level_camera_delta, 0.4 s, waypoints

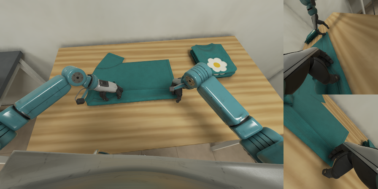R 172 568 324, 3 96 -29, -10 29 95, 41, tips 15 19 125, 21 75 125, 4 75 125. L -148 575 320, -1 100 1, -96 -1 -28, 42, tips 15 -18 124, 21 -75 125, 4 -75 125. Base. Camera 1400, 0 86 51, 100 0 0

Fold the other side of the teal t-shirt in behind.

R493502566499500500501t500500500i500500500m500500500 L492501592500501499501t500499500i500500500m500500500
